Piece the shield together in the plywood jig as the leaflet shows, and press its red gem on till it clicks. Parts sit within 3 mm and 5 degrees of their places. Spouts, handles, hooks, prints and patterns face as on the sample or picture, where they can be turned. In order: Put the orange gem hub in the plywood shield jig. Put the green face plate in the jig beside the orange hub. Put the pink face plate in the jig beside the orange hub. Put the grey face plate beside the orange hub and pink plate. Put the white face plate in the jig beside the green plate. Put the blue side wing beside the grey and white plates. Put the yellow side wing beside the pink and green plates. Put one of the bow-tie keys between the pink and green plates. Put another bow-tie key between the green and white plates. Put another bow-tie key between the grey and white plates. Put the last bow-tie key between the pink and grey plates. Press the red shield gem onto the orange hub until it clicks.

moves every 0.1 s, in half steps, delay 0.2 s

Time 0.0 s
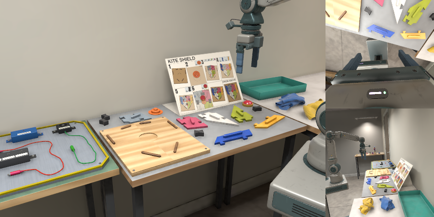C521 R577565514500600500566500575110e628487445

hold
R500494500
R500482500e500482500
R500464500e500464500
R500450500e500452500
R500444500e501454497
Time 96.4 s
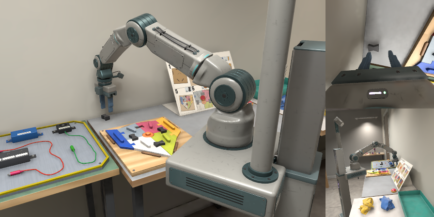C521 R431626572497600503575505434050e482527511

R498502501528424507500
R495506508529420502500
R491510516526420497500
R488510519525420493500
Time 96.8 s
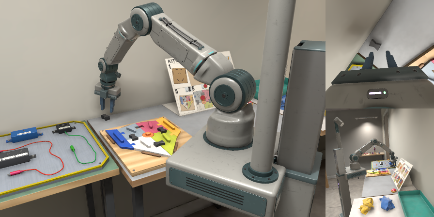C521 R431626571485598517596518478036e486517509

R486512520524424489500
R486512520520430486500
R485512518516438486500
R489510517512448487500
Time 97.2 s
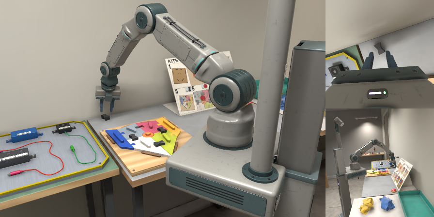C521 R429628575479595524593512534036e490517513

R492508512507462491500
R495504508506476493500
R497502503503488497500
hold
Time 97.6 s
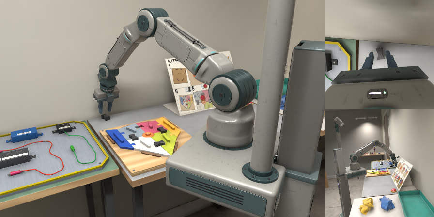C521 R427630578479595524578502563036e491521517

hold
hold
R500512500
R500522500
R503530501
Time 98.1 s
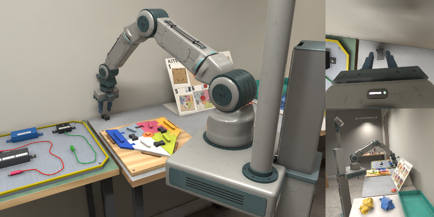C521 R426630578479595524576500565036e491522517

R501528502
R502522499
R500514500
hold
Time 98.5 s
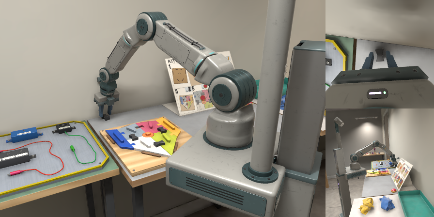C521 R427635578479595524576500565036e490525518

hold
R500500500
R500500500500498500464
hold
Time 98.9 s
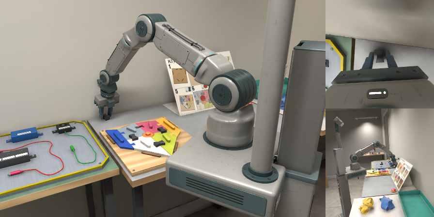C521 R427637578479595524576500565036e489526519

hold
hold
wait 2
R500484500
R501466497
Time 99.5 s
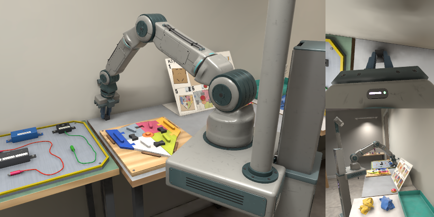C521 R426637578479595524575500566021e489526519

R504444494501496502500
R513440489498490501500
R528448477500476500500
R543466467499464498500
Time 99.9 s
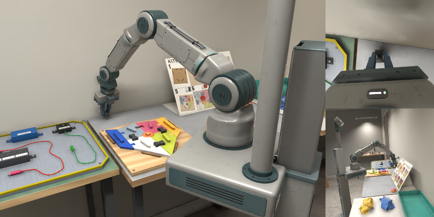C521 R427631578478595524575500567021e491522518

R557484451500450500500
R567494443498442501500
R573500437498438501500
R575500436499436498500
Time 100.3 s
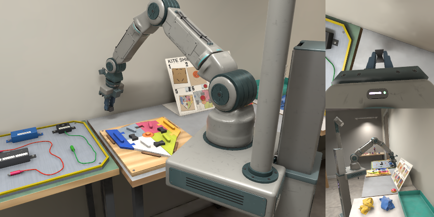C521 R434623571473595519557500582021e502511519

R574500434499436498500
R574500434500436500500
R576500436500436500500
R576500436500436500500
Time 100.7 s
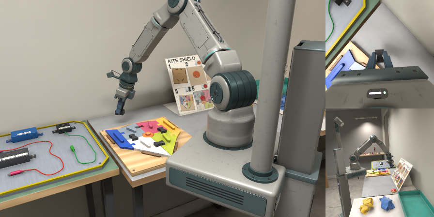C521 R449623558468595506517500599021e520505525

R572502440497440499500
R564504447497446499500
R549512459500458500500
R534520470500470500500
